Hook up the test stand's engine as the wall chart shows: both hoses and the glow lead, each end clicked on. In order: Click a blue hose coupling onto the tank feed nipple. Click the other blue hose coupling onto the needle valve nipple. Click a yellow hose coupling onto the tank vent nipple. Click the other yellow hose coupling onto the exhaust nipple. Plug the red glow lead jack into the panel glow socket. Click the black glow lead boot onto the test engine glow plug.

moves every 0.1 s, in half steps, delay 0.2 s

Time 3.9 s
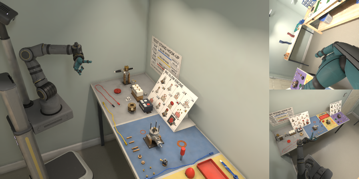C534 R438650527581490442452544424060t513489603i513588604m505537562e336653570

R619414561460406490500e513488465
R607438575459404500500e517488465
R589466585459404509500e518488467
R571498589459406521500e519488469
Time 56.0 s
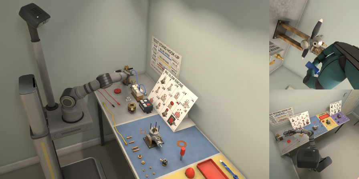C534 R503735653567540562431504572002t517528590i516547591m505538552e460683540

R520534514501500481500
R516534512500500484500
R511532508500500488500
R506526503
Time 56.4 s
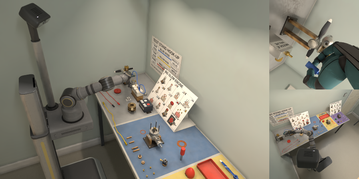C534 R506739656570534563431511571002t517528590i516547591m505538552e463690541

R503518501
hold
hold
Rt500511496i503488492
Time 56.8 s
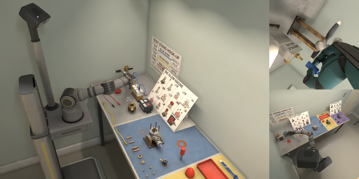C534 R507744657572530563431514571002t517528590i516547591m505538552e465696541

hold
hold
hold
R501504497
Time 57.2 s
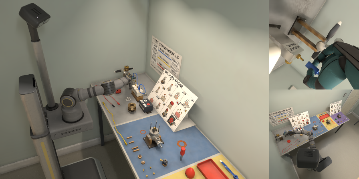C534 R507745657572530563431514571002t516528590i515547591m505538552e465697541

R501510497498500501500
R501514497
R500514500
R500514500
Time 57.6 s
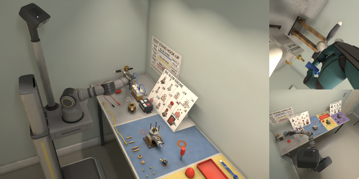C534 R507745657572530563431514571002t516528591i515547591m505538552e465697541

R502512499501500502500
R503514498502500503500t501513494i503487491
R503514498505500504500t502515492i504485489
R503518498506500506500t502518490i504483487
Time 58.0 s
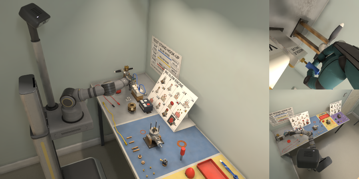C534 R507747657571531563431514571002t515528591i515547591m505538552e466698541

R505518497506500506500t503520489i504482486
R506520494506500506500t504522487i505480484
R506522494t506523485i506479482
R507526496502502503500
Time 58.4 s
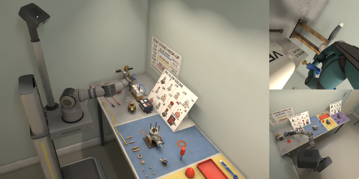C534 R507749657570531564431510571001t513529590i516547591m505538552e466701541

R507528496t506523484i505478483
Rt507522485
hold
hold
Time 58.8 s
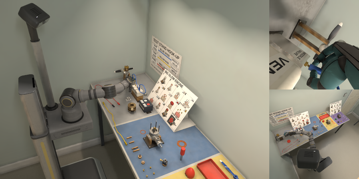C534 R507750657570531565431507572000t510530589i516547591m505538552e467703541

R505518497
hold
hold
R505516497498500508500
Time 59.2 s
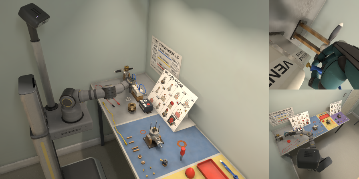C534 R507751657570531564431507572000t508531588i516547591m505538552e467704540

R506514499495500516500
R506512499494500522500
R506512499493500525500
R508514498491500525500
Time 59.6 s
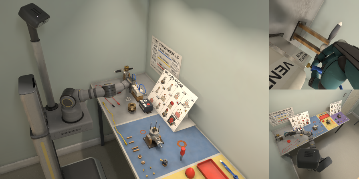C534 R507751657568535564430504572000t508531588i516547591m505538552e466702542

R508514498493500525500
R508514498494500517500
hold
R505514497
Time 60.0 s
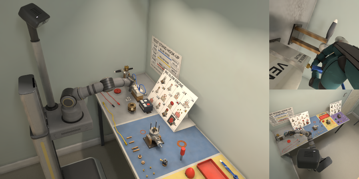C534 R507751657562546563430496571000t508532588i516547591m505538552e464694547

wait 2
R505510497
R503506498
R503500498
R502492499
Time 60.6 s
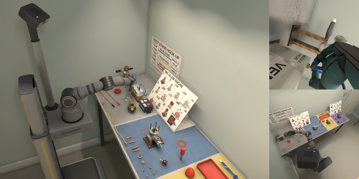C534 R507751657561548563430495571000t508532588i516547591m505538552e463693549

R502484499
R503478498
R503472496
R501472497
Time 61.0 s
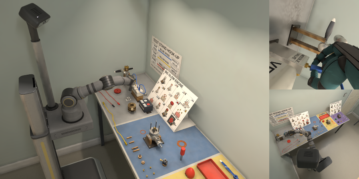C534 R507750657561549563430495572000t510531589i516547591m505538552e462692549

R499480498t506518489i504481485
Rt505514492i503484489m500500499
Rt505510495i502487492
Rt505509496i502489493
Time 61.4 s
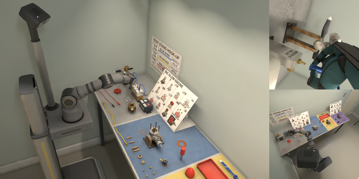C534 R508746657561549562430495572000t510531589i516547592m505538552e461688549

hold
hold
hold
R500502500505500502500t503511495m500500501
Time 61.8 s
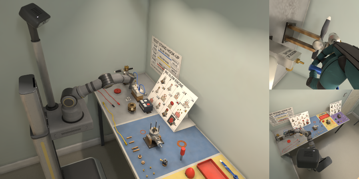C534 R508746657561549563430495572001t511529589i516547592m505538551e461688549

R499504498512502500500e519532476
R499506498516502500500
R501504497518502499500
R499504498518502499500
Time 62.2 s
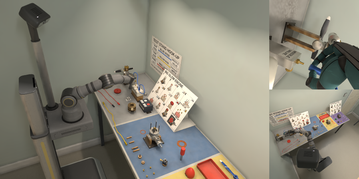C534 R507746657561548564430493572001t512529590i515547592m505538552e462690548

R499504498518502499500
R499504498518502499500
R499502498516502500500
hold
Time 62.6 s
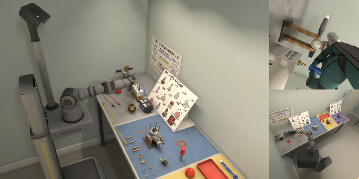C534 R507747657562541567431487572001t512529589i515547592m505538552e465698543

hold
Rt502511495
R500500500502500499500
hold
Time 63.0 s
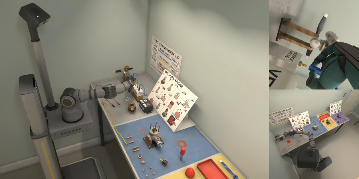C534 R507747657563537569432482571001t511529589i515547592m505538552e467703540

hold
hold
R501502497
R501506497501500497500
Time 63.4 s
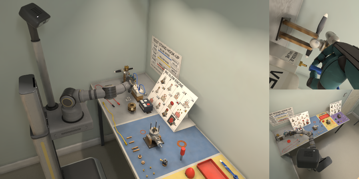C534 R507747657563536569432482571001t510529589i515547592m505538552e467704540

R501510497
R499510498
R500512500502500499500
R502512499
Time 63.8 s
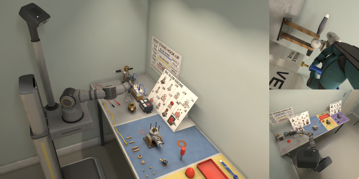C534 R507748657563535569432482571001t510529589i516547592m505538552e467705539

R502512499504500503500t503512494i503487492
R503514496
R503516496505500504500t504514493i503485490
R504516495505500504500t506516492i504483488
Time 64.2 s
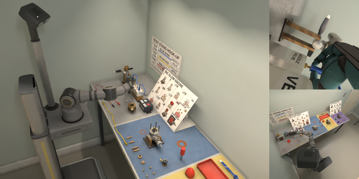C534 R507750657563534570432481571000t509530589i515547592m505538552e467707539

R505518497506500506500t507517491i504481486
R507518496t508519489i504480484
R507518496502500503500t509520487i505479481
Ri505479482
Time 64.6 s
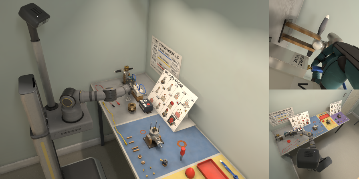C534 R507751657562533571432477570000t506532588i516546591m505538552e467709539

Rt512518489
R504512495
hold
hold
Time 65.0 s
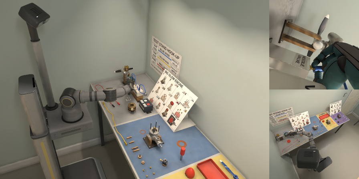C534 R507752657561533572432476569000t503534587i516545591m505538552e467710540

R503506496t512514492i504482486
R503502496t512511495i503485489
R501496497t512510496i503487491
R502488499t512508497i503488492
R502482499
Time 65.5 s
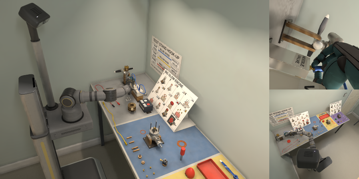C534 R507752657561534571432476570000t503533587i516545591m505538552e467710540

R501476497498500501500t509509496i502489493
R493472495494500501500i502490493
R483474491486502503500t506509496i502492495
R473478488480502505500t504505498i500496497
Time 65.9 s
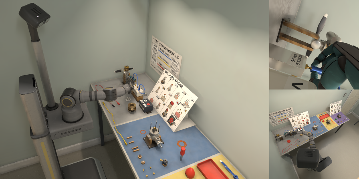C534 R507749657562534571433476570000t509529589i516546591m505538552e467708539

R467484486475502505500t504504499i499497498
R464488486472502504500t503505498
R462490485471502505500i500495497
R463490484470504508500t502506497i501493496
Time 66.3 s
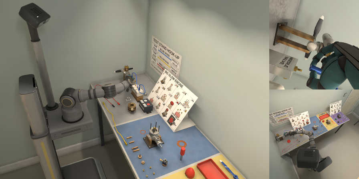C534 R503746655561542567434481573002t511529589i517547592m505538552e466699538

R464492481469506510500t502507497i501492496
R469496478471512514500t502508497i501491495
R476498477473516517500t502509496i502490494
R479502475476520523500t502510495i502489493
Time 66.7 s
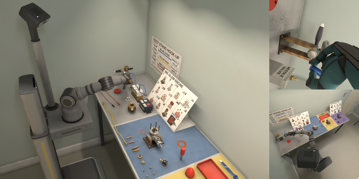C534 R497745653561554558435491576002t511528589i516547592m505538552e461685541

R481502474478520526500i502490494
R485502474481522527500
R485502474481522527500t503510496
R485504474481524527500t503508497i498493496
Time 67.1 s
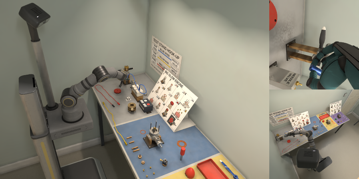C534 R493746649559569543444496583001t510529589i518546591m505538552e453672547

R485504474483524528500t503506498i498494497
R486504471483524528500t503503499i498497498
R486504471484524529500i501495497
R486504471484524529500t503504499
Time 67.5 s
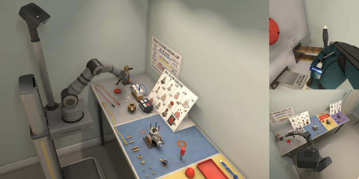C534 R491747644552581529456497589001t509529589i515547592m505538552e443665554

R486506471487524530500
R487506473487522530500
R487506473488522532500
R487506473490522531500
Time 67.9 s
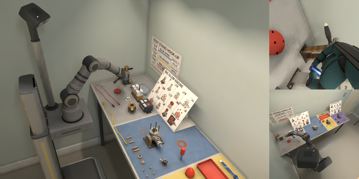C534 R488748639541590516468498595002t511528590i515547592m505538552e437662558

R488506470491522533500
R489506472493522532500
R490506474493520529500
R490506478495518524500
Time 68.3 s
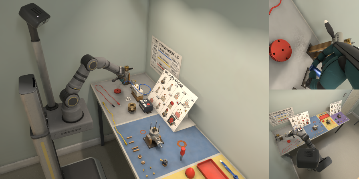C534 R485749635525597506481499598003t511528590i515547592m505538552e434661560

R493504483496514518500
R496502489498508513500
hold
hold
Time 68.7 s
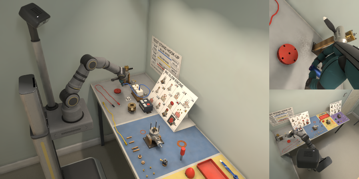C534 R483750631511599501492500600003t511527590i515547591m505538552e434661560

hold
hold
hold
R501502497500502500500
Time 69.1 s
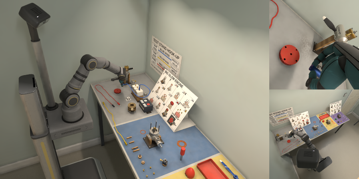C534 R482750630508600501493500600003t511527590i515547591m505538552e434661560

R500510491499504507500
R498522485498508517500
R496538477500514528500
R494550473500518537500
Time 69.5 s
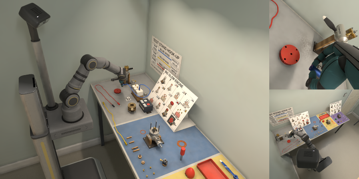C534 R482751630508600500494500600003t511527590i515547591m505538552e434661560

R493558467501520543500
R492560465502520545500e549536493
R493562467503520542500
R493562472504518536500
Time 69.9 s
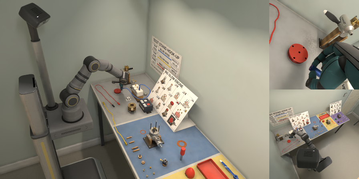C534 R481758626489599500502500600003t511528590i515547591m505538552e439665561

R495560480503512526500
R498556488502508515500
R499550494
R499542498t502504499i501497499
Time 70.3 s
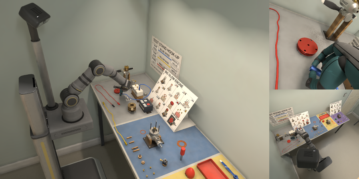C534 R479769621469595504513500599003t511528590i515547591m505538552e447671560

R499528498t500501500i500499500
Rt500499500i500501500
Rt500498500
Rt500498500i500502499
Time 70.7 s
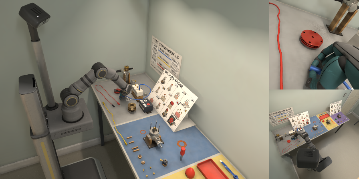C534 R479776621466594505514500599003t511527590i516547592m505538552e450676561

Rt500497500i500502500
Rt500494501i499508499m500500501
Rt501492501i498509500m500499503
Rt503493501i499508500m500498507
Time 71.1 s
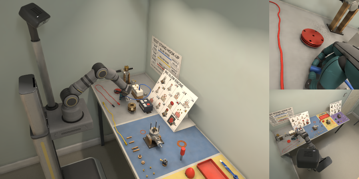C534 R478777621466594505514500599006t511525590i515549592m505538552e450676561

Rt503495500m500499508
R502498499t503497500m500500505
R502486499t501500500m500501505
R508472498501500502500t500503500m500500504
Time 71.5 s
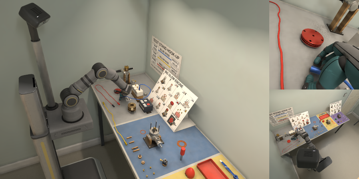C534 R478777621466594505514500599017t513517591i514558592m505537558e450676561

R523462492502500508500m500500504
R541460484503500514500m500499501
R547464478503500517500
R543472478502500515500m500500499
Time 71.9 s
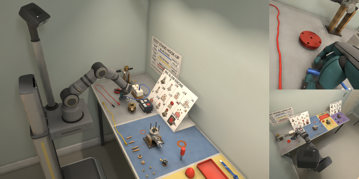C534 R480773620465594505514500599017t514519591i514559592m505537563e449675560

R529482486m500500499
hold
R505496497499500503500
hold
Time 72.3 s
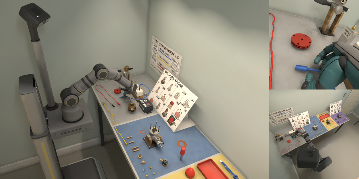C534 R486768617458590506514500599015t514520591i514559592m505537563e452678559

hold
hold
R495502503500492496500t500502499i500498499
R491506508500486491500t500504499i500496499m500500498
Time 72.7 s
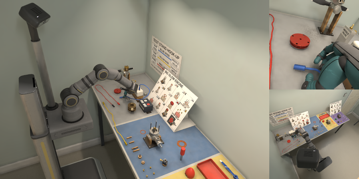C534 R487768617456590506514500599015t514520591i514559592m505537562e452678559

R487508510500480488500t500501500i500499500m500500499
R485510511499478487500m500500501
R483510510501476486500m500500501
R481512511500476484500
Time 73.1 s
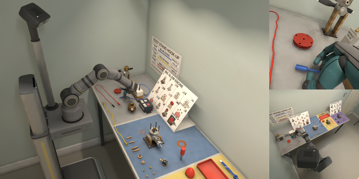C534 R485769618460592503507500600012t514522590i514557591m505537561e452678560

R481512511501476486500
R484512512501478486500
R486518508501482490500
R489522504501488493500
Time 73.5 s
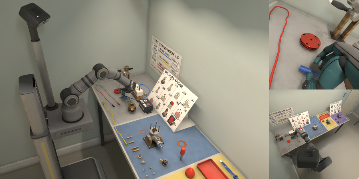C534 R483771620468595498493500600013t514521590i514557591m505537562e451678562

R491526500
R495522498
R497516499
hold
